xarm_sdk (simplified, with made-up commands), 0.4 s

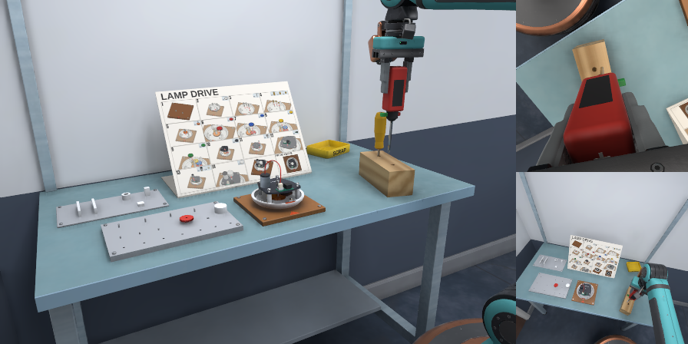R 360 -249 275, 1 0 -100, 89 45 1, 42. Base. Camera 369 840 410, 29 -90 -32, -95 -30 -3
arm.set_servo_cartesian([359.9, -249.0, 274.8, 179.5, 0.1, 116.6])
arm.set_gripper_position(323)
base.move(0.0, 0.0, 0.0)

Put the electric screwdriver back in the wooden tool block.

arm.set_servo_cartesian([348.3, -266.4, 264.4, 179.8, 0.2, 116.6])
arm.set_gripper_position(11)
